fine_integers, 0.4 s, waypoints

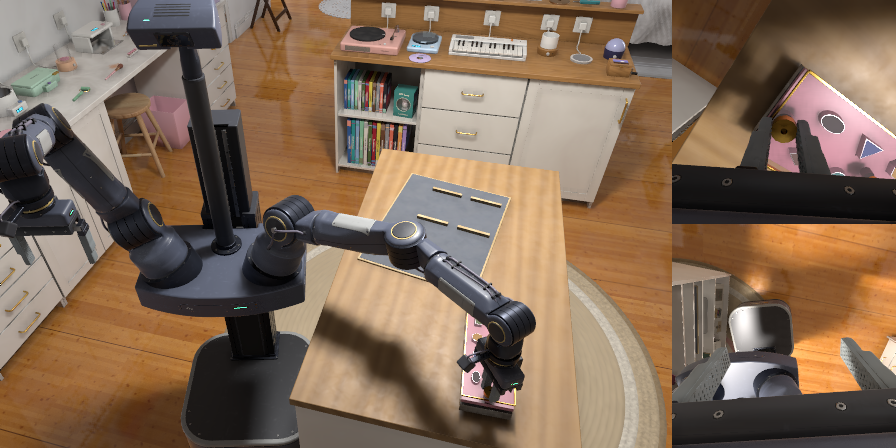R 397 -203 1284, 0 0 -100, 0 -100 0, 110. L 501 647 958, 0 0 -100, -96 -28 0, 23. Base. Camera 1144 317 1983, -76 1 -65, 2 100 -1
39682,-20268,128407,31408,-15,-29,11000,50138,64663,95810,25108,-18882,42,2332,0,0,0

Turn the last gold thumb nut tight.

39674,-20289,128410,31422,-15,-5,11000,50066,64550,95871,17452,-26096,48,3833,4,-7,1
